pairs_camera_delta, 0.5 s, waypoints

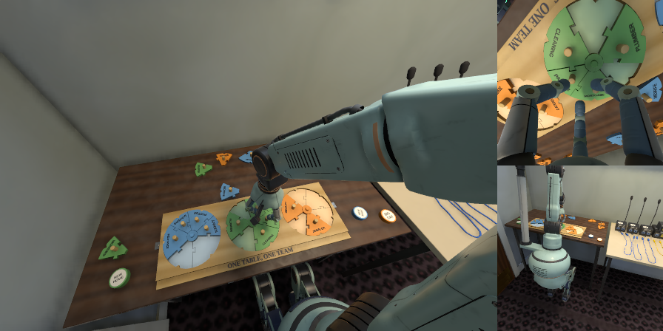R 52 149 552, -1 65 76, -58 -62 52, 38, tips 0 -27 146, 23 14 146, -23 13 146. Base. Head -13 50. Camera 1367, 0 -65 -76

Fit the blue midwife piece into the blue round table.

position x=-109 y=-68 z=+71 rotation rx=-0.6 ry=+23.1 rz=+26.6 grip=+1 thumb thumb_x=+0 thumb_y=+0 thumb_z=+0 index index_x=+0 index_y=+0 index_z=+0 middle middle_x=+0 middle_y=+0 middle_z=+0 | base forward=+0 left=+0 turn_left=+0.0
